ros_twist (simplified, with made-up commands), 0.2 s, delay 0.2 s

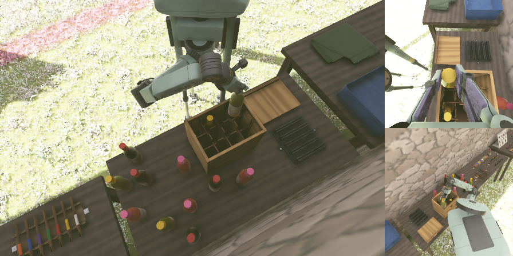R 468 184 1143, -33 45 -83, 81 59 -1, 29. Base. Camera 960 98 1860, -38 -10 -92, -12 99 -6

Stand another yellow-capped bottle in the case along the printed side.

twist: {linear: {x: 0.003, y: 0.002, z: -0.194}, angular: {x: 0.00, y: 0.00, z: 0.00}}
gripper: {position: 0.002}
cmd_vel: {linear: {x: 0.000, y: 0.000}, angular: {z: 0.00}}
